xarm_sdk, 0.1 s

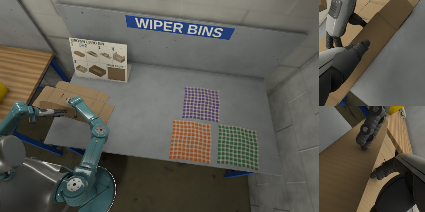R 571 118 837, 26 -1 -97, 16 99 3, 95, tips 17 -9 122, 21 96 126, 4 106 125. L 400 193 882, -33 -4 -94, -88 38 29, 30, tips 55 -104 74, 27 -143 96, 5 -155 101. Base. Camera 140 -542 1978, 44 5 -90, 21 -98 5
right.set_servo_cartesian([570.8, 118.2, 836.8, 178.1, 14.9, 170.1])
right.set_gripper_position(844)
right.move_thumb(16.8, -8.9, 122.0)
right.move_index(21.0, 96.4, 126.3)
right.move_middle(4.5, 106.4, 125.2)
left.set_servo_cartesian([400.4, 192.9, 882.1, 162.9, -9.4, -110.7])
left.set_gripper_position(265)
left.move_thumb(55.3, -104.0, 74.5)
left.move_index(26.6, -143.5, 96.5)
left.move_middle(4.6, -154.5, 100.8)
base.move(0.0, 0.0, 0.0)

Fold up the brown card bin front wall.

right.set_servo_cartesian([568.9, 117.5, 828.8, 179.0, 14.6, 170.5])
right.set_gripper_position(811)
right.move_thumb(19.7, -7.6, 122.3)
right.move_index(23.0, 92.3, 127.1)
right.move_middle(4.5, 106.4, 125.1)
left.set_servo_cartesian([390.7, 203.2, 877.3, 167.2, -10.2, -113.3])
left.set_gripper_position(268)
left.move_thumb(55.2, -104.5, 74.7)
left.move_index(26.7, -143.5, 96.4)
left.move_middle(2.1, -155.7, 99.2)
base.move(0.0, 0.1, 0.0)
